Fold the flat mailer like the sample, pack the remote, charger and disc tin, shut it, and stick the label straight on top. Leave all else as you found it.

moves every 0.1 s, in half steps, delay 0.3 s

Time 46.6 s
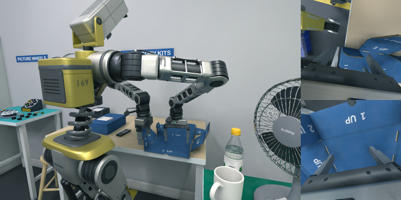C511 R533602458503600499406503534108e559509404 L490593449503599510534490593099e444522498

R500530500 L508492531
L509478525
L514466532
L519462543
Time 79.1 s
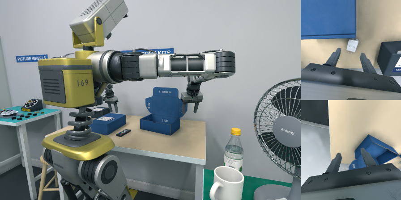C511 R555568483498593536401504485060e560500393 L424590573515598511421505561060e364515521

L502542506500502500495
R500500500 L503556505500502500500
L502554503500502500500
L501546502
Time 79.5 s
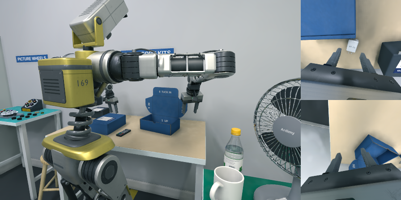C511 R555568483498593536401504485060e560500392 L424594573515598510422505562055e366517521

L499536503
L500526500
L500516500
hold
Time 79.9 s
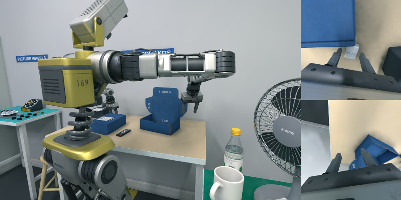C511 R555568483498593536401504485060e560500392 L425604574515598510422506563055e369522521

hold
L500500500500500500496
hold
L500500500500500500496
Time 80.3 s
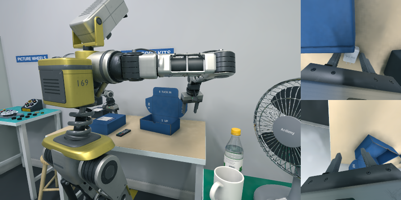C511 R555568483498593536401504485060e560500392 L425606574515598510422505563055e370523521

L500500500500500500496
L500500500500500500496
L500500500500500500496
L500500500500500500496
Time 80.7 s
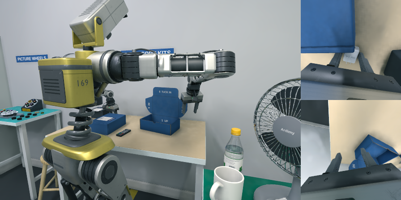C511 R555568483498593536401504485060e560500392 L424606574515598510422505563047e370523521

L500500500500500500496
L500500500500500500496
L500500500500500500496
L500500500500500500496
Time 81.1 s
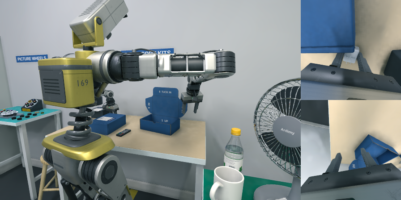C511 R555568483498593536401504485060e560500392 L424606574515598510422505563039e370523521

hold
L500500500500500500496
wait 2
L500490500
L500476500
L502444499500496500500
L505418497500492500500e480458506
